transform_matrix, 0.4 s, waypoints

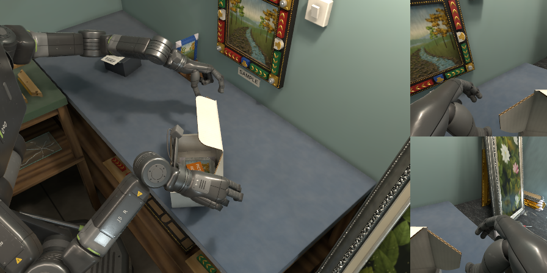R 608 -215 177, 35 34 -87, 86 -47 17, 57, tips 15 11 124, 24 83 125, 6 83 125, -10 40 66, -21 39 59. L 636 192 175, 30 -38 -87, -92 -35 -16, 57, tips 15 -11 124, 24 -82 125, 6 -83 125, -9 -40 67, -21 -39 59. Base. Camera 494 -769 928, 9 71 -70, 99 -13 0
right matrix: 0.358 0.864 0.353 0.608 0.814 -0.474 0.335 -0.215 0.457 0.168 -0.873 0.177; gripper: 0.057; thumb: 0.015 0.011 0.124; index: 0.024 0.083 0.125; middle: 0.006 0.083 0.125; ring: -0.010 0.040 0.066; little: -0.021 0.039 0.059
left matrix: 0.245 -0.923 0.298 0.636 -0.854 -0.351 -0.384 0.192 0.459 -0.161 -0.874 0.175; gripper: 0.057; thumb: 0.015 -0.011 0.124; index: 0.024 -0.082 0.125; middle: 0.006 -0.083 0.125; ring: -0.009 -0.040 0.067; little: -0.021 -0.039 0.059
base: 0.000 0.000 0.000

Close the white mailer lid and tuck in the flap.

right matrix: 0.220 0.906 0.362 0.638 0.966 -0.255 0.051 -0.212 0.138 0.338 -0.931 0.181; middle: 0.006 0.082 0.126; little: -0.021 0.038 0.060
left matrix: 0.090 -0.933 0.349 0.664 -0.985 -0.135 -0.107 0.185 0.146 -0.334 -0.931 0.179; index: 0.024 -0.083 0.125; ring: -0.010 -0.041 0.067
